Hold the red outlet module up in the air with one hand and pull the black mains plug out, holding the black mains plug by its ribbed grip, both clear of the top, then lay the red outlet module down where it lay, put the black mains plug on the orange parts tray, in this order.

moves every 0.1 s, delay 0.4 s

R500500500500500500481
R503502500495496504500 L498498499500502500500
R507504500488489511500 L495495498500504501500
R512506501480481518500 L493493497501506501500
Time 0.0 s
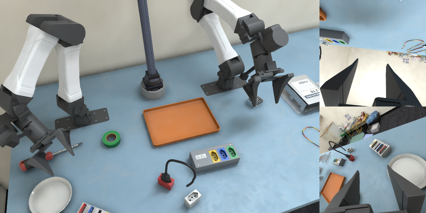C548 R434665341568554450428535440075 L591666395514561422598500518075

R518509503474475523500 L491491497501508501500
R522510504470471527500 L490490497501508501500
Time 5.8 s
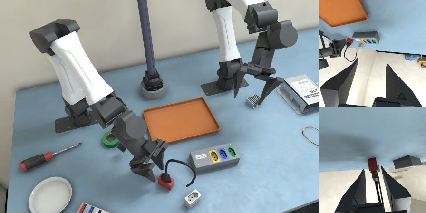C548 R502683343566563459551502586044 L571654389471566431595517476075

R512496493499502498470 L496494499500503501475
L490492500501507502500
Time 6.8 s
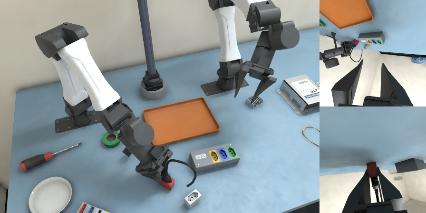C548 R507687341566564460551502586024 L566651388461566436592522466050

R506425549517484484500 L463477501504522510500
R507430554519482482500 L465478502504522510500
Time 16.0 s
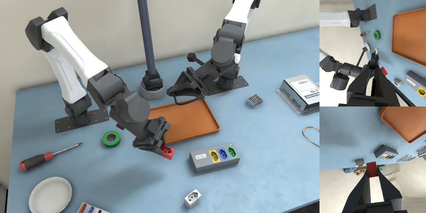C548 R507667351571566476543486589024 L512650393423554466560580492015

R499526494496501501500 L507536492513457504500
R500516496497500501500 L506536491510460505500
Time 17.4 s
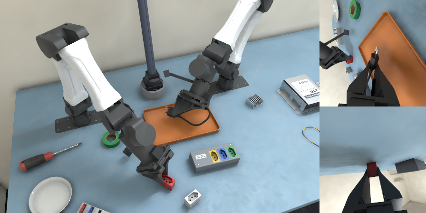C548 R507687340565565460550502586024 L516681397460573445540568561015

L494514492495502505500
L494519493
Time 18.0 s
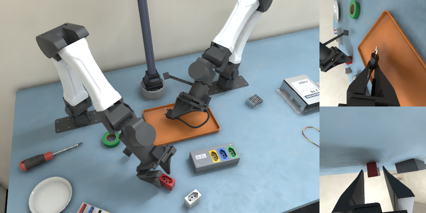C548 R507687340565565460551502586052 L515684397458572444539570561015

L501507503
hold
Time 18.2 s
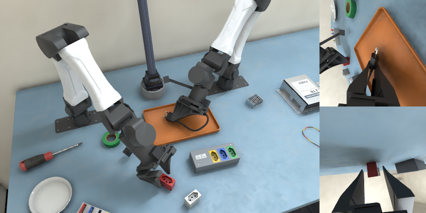C548 R507687340565565460551502586052 L515689397458572445539569561015

hold
hold
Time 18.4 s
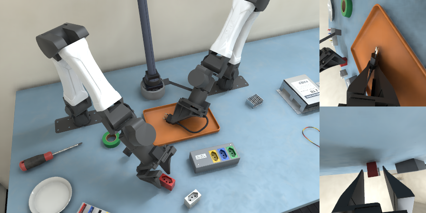C548 R507687340565565460551502586052 L515691397458572445539569560015

R489502508502499503500 L503502503501501499512
R479496516504498504500 L502498502
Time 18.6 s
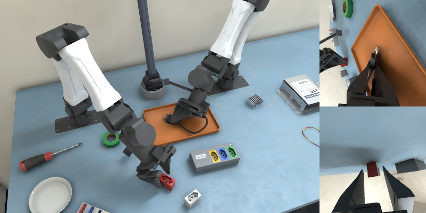C548 R507687340565565460551502586052 L515691397458572444539570560015

R468489525505498506500 L502496502501501499500
R458479532506498506500 L503494504502501498500
R454469534505498505500 L509501514505501496500
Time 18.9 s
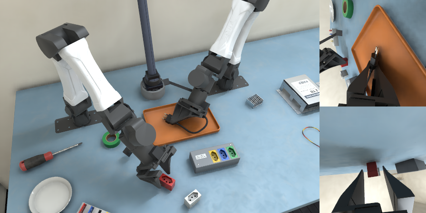C548 R507687340565565460551502586052 L515691397457571444539570560015

R454465532 L518508526508501493500
R462462527503498503500 L528509539511500491500
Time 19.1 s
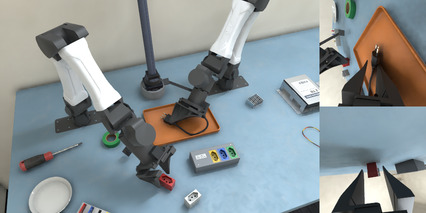C548 R506687341564566461551502586052 L514690396457570443538571559027

R472462520501498501500 L537505548512498489500
R483467512500498499500 L540490551511498491500
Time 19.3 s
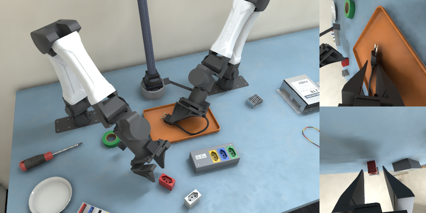C548 R501683344564567462550502586052 L515690397457571444539571559027

R492470504498498498500 L539475548509497492525
R498475498497499497500 L532462536505497495500
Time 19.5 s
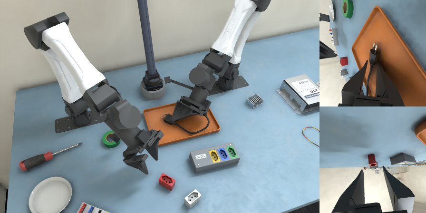C548 R497677346564566461551502586052 L516689398458572445540569560027

L520451522502497498500
L507449507499498501500
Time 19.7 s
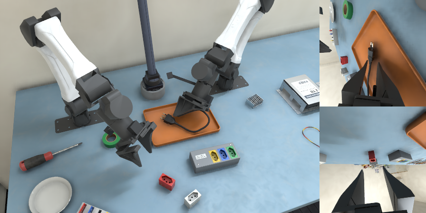C548 R492670350564566461551502586052 L519686403458573446541568560027

L500456499497498503500
L498473497
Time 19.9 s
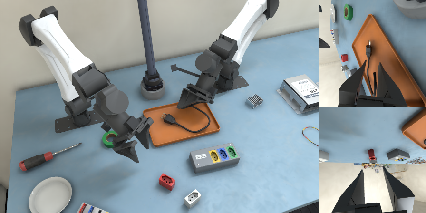C548 R491667350565565460551502586052 L524682409459574446541568561045

L499486498499499500500
R501490499
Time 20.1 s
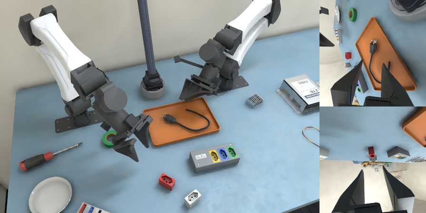C548 R491665350565564460551503586052 L525676411459573446541568561052

L501496500
hold
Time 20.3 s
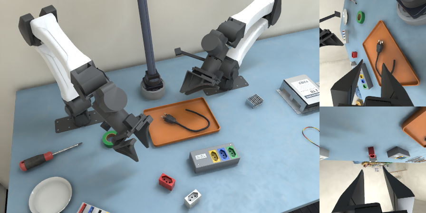C548 R491665350565564460551503586052 L525667411457570443538571559052

hold
L500495500500499500500
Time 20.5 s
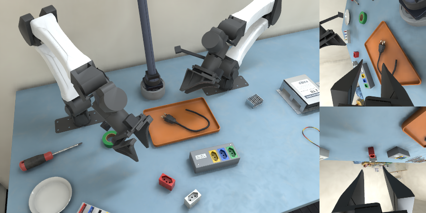C548 R491665350565564460551503586052 L525665411457570443538571559052

hold
hold
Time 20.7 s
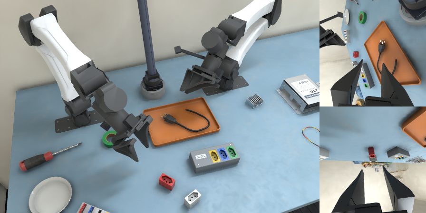C548 R491666350565564460551503586052 L525666411457570443538571559052

hold
hold
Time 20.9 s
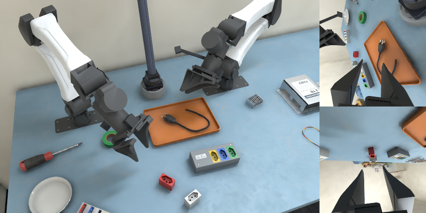C548 R491666350565565460551503586052 L525666411457570443538571559052

hold
hold
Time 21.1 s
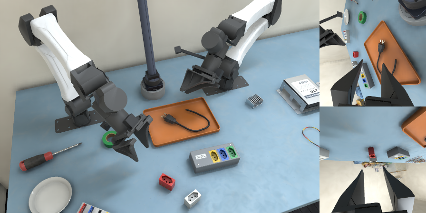C548 R491666350565565460551503586052 L525666411457570443538571559052

hold
hold
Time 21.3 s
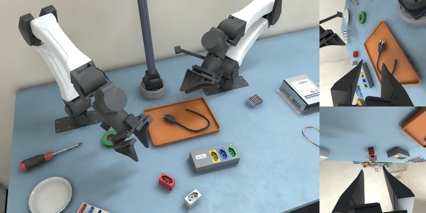C548 R491666350565565460551503586052 L525666411457570443538571559052

done
